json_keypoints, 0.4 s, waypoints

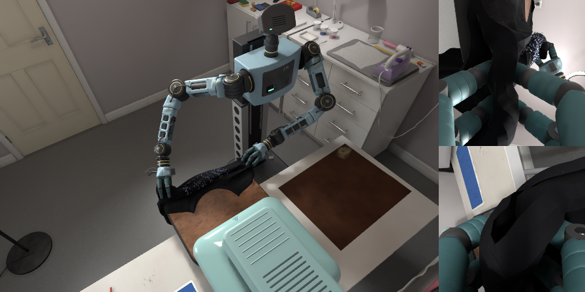R 201 -732 852, 75 -40 -53, -47 25 -85, 1, tips 18 -5 132, 19 12 132, -19 10 132, -19 -6 132. L 247 -299 835, 6 -98 -20, 1 -20 98, 0, tips 18 0 128, 19 -16 129, -19 -18 130, -19 0 128. Camera 995 -825 1991, -59 31 -74, 53 85 -7
{"right": {"points": [111.6, -683.8, 916.1, 206.0, -734.3, 860.9, 196.3, -729.1, 843.3], "thumb": [18.4, -4.8, 132.2], "index": [18.6, 12.2, 132.0], "middle": [-18.6, 9.6, 132.3], "ring": [-18.6, -6.4, 132.3]}, "left": {"points": [240.5, -181.8, 858.8, 247.6, -301.2, 845.4, 247.3, -297.2, 825.3], "thumb": [18.3, 0.2, 127.8], "index": [18.6, -16.5, 129.1], "middle": [-18.6, -17.8, 130.0], "ring": [-18.6, -0.1, 128.1]}}

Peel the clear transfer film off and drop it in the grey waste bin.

{"right": {"points": [111.7, -684.6, 914.0, 206.9, -734.1, 859.4, 197.6, -729.2, 842.4], "thumb": [18.3, 21.3, 115.4], "index": [18.6, -24.9, 107.5], "middle": [-18.6, -26.5, 107.1], "ring": [-18.6, 28.6, 106.3]}, "left": {"points": [241.8, -181.3, 857.3, 248.6, -300.9, 844.9, 248.3, -297.2, 825.3], "thumb": [18.3, -15.2, 118.5], "index": [18.6, 11.6, 114.1], "middle": [-18.6, 11.6, 114.5], "ring": [-18.6, -25.4, 109.8]}}
